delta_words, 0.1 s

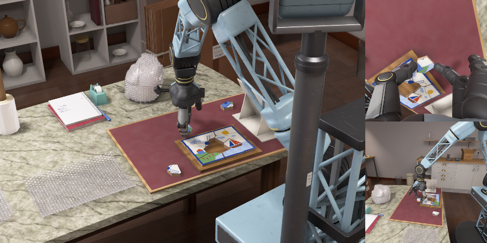R -12 1051 1662, 0 100 10, 17 -9 98, 40, tips 0 -34 176, 30 107 170, 0 30 178, -30 106 171. Base. Camera 1878, -1 53 85, 100 2 0

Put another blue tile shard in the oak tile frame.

R right 23 near 18 tipaway 1 cw 17 tipright 1 close 14t500505499i500499500m500494499r500500500 B500500500
